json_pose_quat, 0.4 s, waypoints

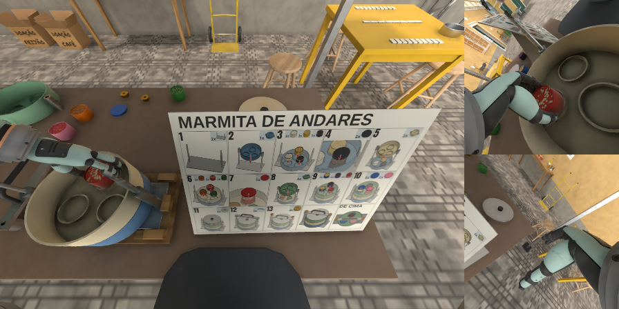R 399 -410 338, -1 0 -100, 99 17 -1, 81, tips 13 -10 103, 18 89 104, 3 90 105. L 362 303 103, 0 0 -100, -18 98 0, 48, tips 13 -8 104, 19 -68 106, 3 -68 105. Base. Head 0 43. Camera 218 0 435, 51 0 -86, 0 -100 0
{"right": {"position": [0.399, -0.410, 0.338], "rotation": [0.002, -0.646, -0.764, 0.002], "gripper": 0.081, "thumb": [0.013, -0.010, 0.103], "index": [0.018, 0.089, 0.104], "middle": [0.003, 0.090, 0.105]}, "left": {"position": [0.362, 0.303, 0.103], "rotation": [0.002, 0.088, -0.996, 0.001], "gripper": 0.048, "thumb": [0.013, -0.008, 0.104], "index": [0.019, -0.068, 0.106], "middle": [0.003, -0.068, 0.105]}, "base": [0.000, 0.000, 0.000], "head": [0.000, 0.750]}

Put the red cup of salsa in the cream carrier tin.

{"right": {"position": [0.400, -0.410, 0.338], "rotation": [0.003, -0.646, -0.764, 0.002]}, "left": {"position": [0.361, 0.300, 0.104], "gripper": 0.032, "thumb": [0.013, -0.024, 0.103], "index": [0.017, -0.058, 0.105], "middle": [0.003, -0.063, 0.105]}}
